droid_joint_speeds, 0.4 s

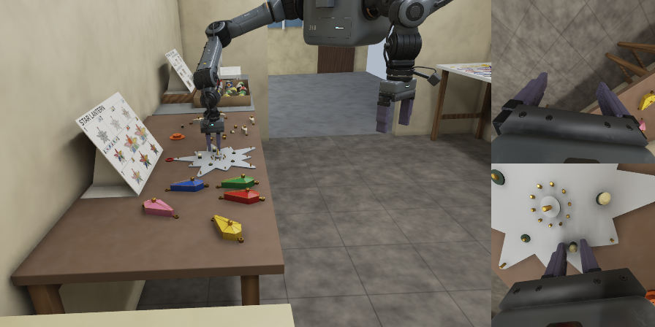R joints 69 36 -106 80 -59 -12 -102, 476 -243 24, 0 0 -100, 82 -57 0, 28. L joints -4 108 -17 129 -62 1 37, 300 450 244, 0 0 -100, 100 0 0, 94. Torso joints 665. Base. Camera 1183 987 545, -53 -75 -39, -81 59 -4

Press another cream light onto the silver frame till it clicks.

[0.19, 0.18, -0.05, 0.36, -0.14, 0.00, 0.00, 0.70, -0.01, -0.01, 0.00, 0.00, 0.00, -0.01, 0.00, 0.00, 0.004, 0.000, 0.000, 0.000]
